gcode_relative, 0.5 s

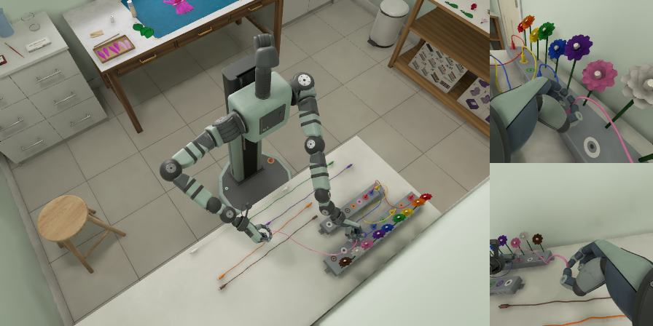R 516 -293 172, 30 81 -50, 94 -35 1, 0, tips 15 30 91, 16 45 92, 5 37 56, -9 36 49. L 740 15 67, 81 -33 -49, -34 -94 8, 0, tips 15 -31 90, 16 -45 92, 6 -37 56, -9 -36 49. Base. Camera 860 -624 1570, -43 27 -86, 57 82 -3

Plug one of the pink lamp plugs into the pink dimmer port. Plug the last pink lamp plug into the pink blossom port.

T1 G91 G1 X-0.3 Y0.1 Z0.2
T2 G91 G1 X-1.6 Y1.4 Z-3.9
T2 M100 (ring) 0.0 1.0 0.9
